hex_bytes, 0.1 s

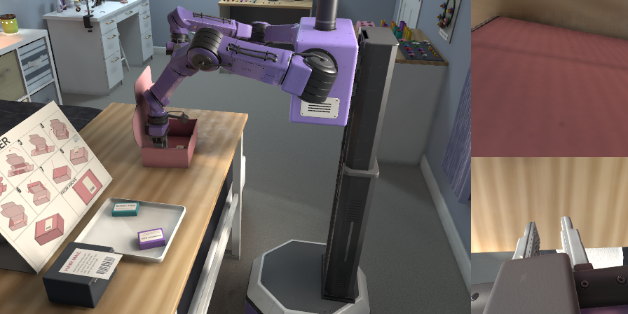R -219 551 1609, -3 96 -27, -100 -2 5, 30. L -252 730 1286, 1 100 0, 7 0 100, 49. Base. Camera 750, 0 50 87, 100 -1 0

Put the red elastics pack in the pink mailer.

800800800800800800AF6800800800800800800884800800800
